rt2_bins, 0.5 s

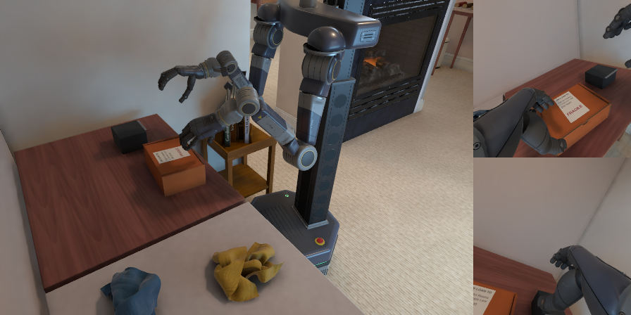R 534 -28 259, 66 14 -74, 75 -6 66, 70, tips 15 4 125, 21 89 126, 4 89 126, -12 90 122, -27 91 109. L 496 172 166, 13 -41 -90, -99 2 -15, 71, tips 15 -4 124, 21 -90 125, 4 -90 125, -13 -90 122, -27 -88 109. Base. Camera 688 1120 748, -27 -78 -56, -94 33 0

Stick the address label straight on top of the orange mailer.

0 128 128 129 129 129 129 69 128 128 128 128 128 128 128 128 128 128 128 128 128 128 128 98 153 146 105 117 109 66 128 128 128 128 128 128 128 128 128 128 128 128 128 128 128 128 128 128
